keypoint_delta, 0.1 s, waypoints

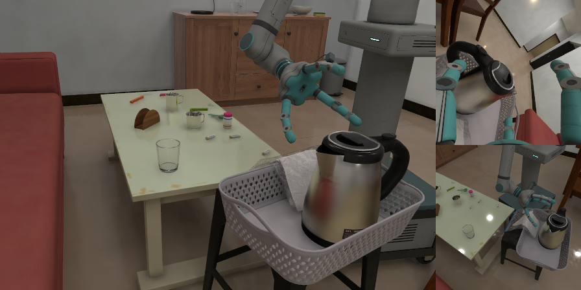R 265 248 801, 36 26 -89, -82 -36 -44, 184, tips 0 -106 179, 91 53 179, -91 53 179. Camera 988, 1 39 92, 100 -3 0

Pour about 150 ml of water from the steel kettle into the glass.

R510521478495498498503501502t500500500i500500500m500500500
